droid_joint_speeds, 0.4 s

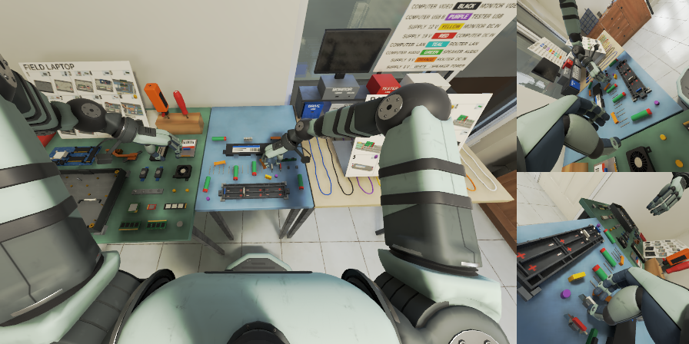R joints 115 8 15 83 -23 -31 -80, 516 -56 34, 0 0 -100, -3 100 0, 15, tips 12 26 105, 20 53 105, 6 53 105, -8 34 55. L joints 143 7 -39 105 -67 -30 -66, 445 274 179, 0 0 -100, -34 94 0, 30, tips 12 -18 104, 18 -61 105, 3 -61 105, -10 -61 102. Torso joints 689. Base. Head 0 58. Camera 124 1 608, 53 0 -85, 0 -100 0

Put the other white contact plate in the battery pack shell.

[-0.06, -0.01, -0.01, -0.04, -0.01, 0.02, -0.02, 0.81, 0.000, 0.000, 0.000, 0.000, 0.000, 0.000, 0.000, 0.000, 0.000, 0.000, 0.000, 0.000, 0.00, 0.00, 0.00, 0.00, 0.00, 0.00, 0.00, 0.62, 0.000, 0.000, 0.000, 0.000, 0.000, 0.000, 0.000, 0.000, 0.000, 0.000, 0.000, 0.000, 0.000, 0.000, 0.000, 0.000, 0.00, 0.00]
